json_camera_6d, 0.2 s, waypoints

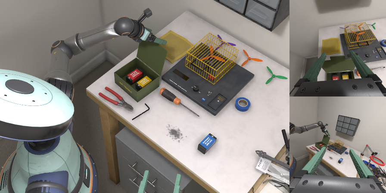R 49 225 1175, 22 -70 68, 97 7 -25, 80. L 48 -247 1735, 54 5 84, 67 58 -46, 80. Camera 1445, 0 -61 -79
{"right": {"position": [0.049, 0.225, 1.175], "rotation": [-0.125, -0.710, -0.693, 0.967, 0.069, -0.245], "gripper": 0.080}, "left": {"position": [0.048, -0.247, 1.735], "rotation": [0.510, -0.813, -0.280, 0.672, 0.580, -0.460], "gripper": 0.080}}

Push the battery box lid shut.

{"right": {"position": [0.049, 0.225, 1.175], "rotation": [-0.125, -0.710, -0.693, 0.967, 0.068, -0.245], "gripper": 0.080}, "left": {"position": [0.042, -0.231, 1.748], "rotation": [0.527, -0.814, -0.242, 0.678, 0.575, -0.458], "gripper": 0.080}}
